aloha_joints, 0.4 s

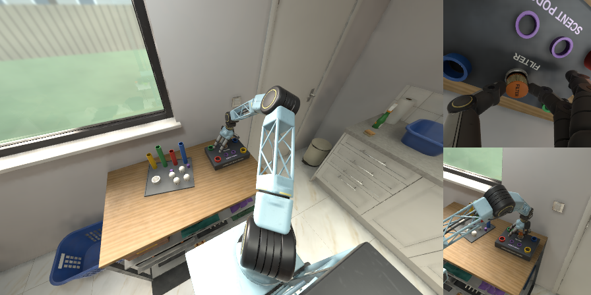R joints 42 59 33 83 -28 40 -119, 828 -253 107, 17 12 -98, -43 90 4, 37, tips 0 -31 176, 30 95 176, 0 29 178, -30 95 176. Torso joints 583. Base. Camera 14 167 938, 65 -31 -69, -43 -90 0
[0.730, 1.025, 0.573, 1.445, -0.484, 0.698, -2.077, 0.24, 0.000, -0.031, 0.176, 0.030, 0.095, 0.176, 0.000, 0.029, 0.178, -0.030, 0.095, 0.176, 0.583, 0.000, 0.000, 0.000]

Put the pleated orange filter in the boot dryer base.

[0.727, 1.039, 0.567, 1.441, -0.489, 0.688, -2.077, 0.14, 0.000, -0.022, 0.173, 0.030, 0.095, 0.176, 0.000, 0.014, 0.174, -0.030, 0.095, 0.176, 0.583, 0.000, 0.000, -0.001]
